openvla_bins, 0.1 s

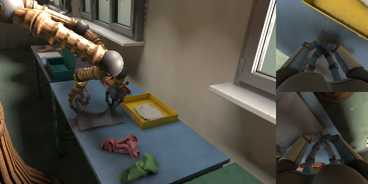R -386 113 1499, -21 74 64, -53 -64 56, 2, tips 0 -12 179, 10 0 178, -1 10 177, -13 1 179. L -169 91 1584, -21 73 65, 97 7 24, 5, tips 0 10 180, 15 -1 180, 0 -14 181, -11 1 180. Base. Camera 808, 6 -91 -40

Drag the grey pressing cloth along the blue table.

126 131 134 131 128 131 0 128 128 128 128 128 128 128 128 128 128 128 128 126 131 134 131 127 130 0 128 128 128 128 128 128 128 128 128 128 128 128 128 128 128
